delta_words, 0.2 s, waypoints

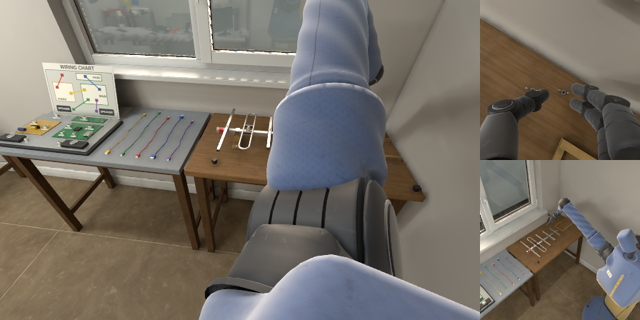R 448 582 1024, -5 82 56, 94 -15 30, 39, tips 0 -31 177, 15 30 178, -15 30 178. Base. Head -63 40. Camera 653, 0 65 76, 100 0 0

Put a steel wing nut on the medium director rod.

R right 5 down 12 away 5 tipaway 1 ccw 3 tipright 1 close 1t500500500i500500500m500500500 B500500500
